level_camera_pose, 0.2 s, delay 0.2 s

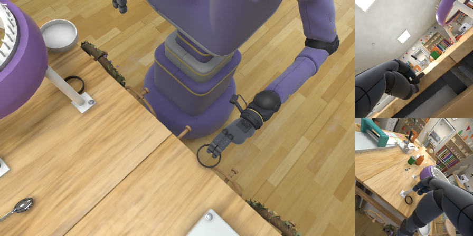R -51 414 476, 0 100 0, -69 0 -72, 83, tips 17 -11 104, 26 92 107, 7 92 107. L 160 688 213, -51 67 -54, 47 74 48, 0, tips 17 -39 104, 26 -53 106, 7 -53 106. Camera 1508, 8 91 41, 100 -8 0
R487603369500600500431500428083t500500500i500500500m500500500 L540672303449567446547574548000t500500500i500500500m500500500

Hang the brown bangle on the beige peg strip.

L541675318462583460558555560000t500504502i500506501m500506501
